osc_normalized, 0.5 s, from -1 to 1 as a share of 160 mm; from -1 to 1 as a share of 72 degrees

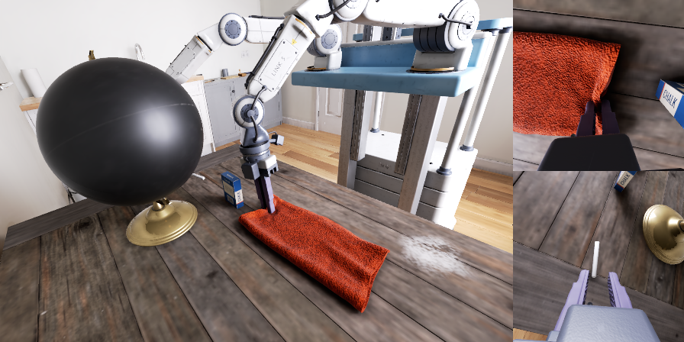R 819 -328 79, 14 55 -82, 92 24 31, 26. L 783 43 17, -3 14 -99, 22 -96 -15, 7. Camera 1092 426 381, -53 -71 -46, -77 63 -9

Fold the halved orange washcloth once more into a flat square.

[0.001, 0.001, 0.000, 0.000, 0.000, 0.000, 0.35, -0.009, 0.014, -0.004, -0.002, 0.000, 0.000, 0.84]
